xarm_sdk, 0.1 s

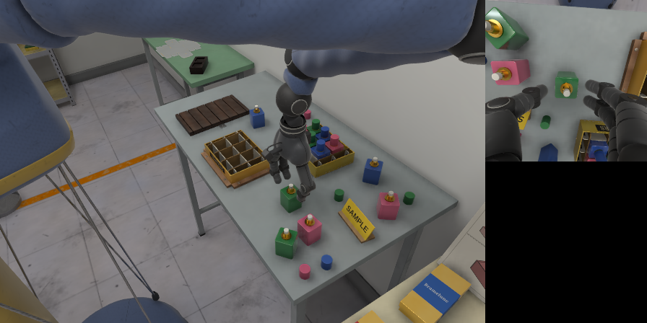R 567 -334 82, 0 2 -100, 28 96 2, 64, tips 0 -44 177, 15 42 179, -15 43 178. Base. Camera 39 -762 748, 50 58 -65, 71 -70 -8
arm.set_servo_cartesian([567.1, -334.2, 82.1, 179.0, -0.1, 163.9])
arm.set_gripper_position(356)
arm.move_thumb(0.0, -43.8, 176.9)
arm.move_index(15.2, 42.4, 178.5)
arm.move_middle(-15.2, 42.6, 178.2)
base.move(0.0, 0.0, 0.0)

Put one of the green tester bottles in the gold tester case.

arm.set_servo_cartesian([567.5, -334.0, 70.5, 178.9, 0.0, 163.8])
arm.set_gripper_position(304)
arm.move_thumb(0.0, -38.8, 176.9)
arm.move_index(15.2, 36.4, 178.5)
arm.move_middle(-15.2, 37.6, 178.2)
